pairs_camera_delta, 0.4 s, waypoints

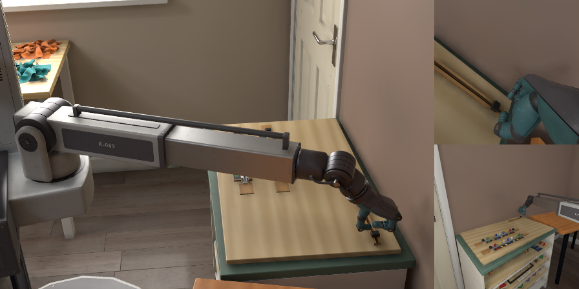R 404 218 1519, 4 87 50, 100 -6 2, 14, tips 17 25 104, 17 70 106, 6 36 86, -9 32 78, -18 32 70. Base. Camera 1793, -3 -87 -50

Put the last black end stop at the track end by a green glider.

position x=+0 y=+12 z=+18 rotation rx=+0.0 ry=-0.2 rz=-0.1 grip=+1 thumb thumb_x=+0 thumb_y=+0 thumb_z=+0 index index_x=+0 index_y=-1 index_z=-1 middle middle_x=+0 middle_y=+0 middle_z=-1 ring ring_x=+0 ring_y=+0 ring_z=-1 little little_x=+1 little_y=+0 little_z=+1 | base forward=+0 left=+0 turn_left=+0.0
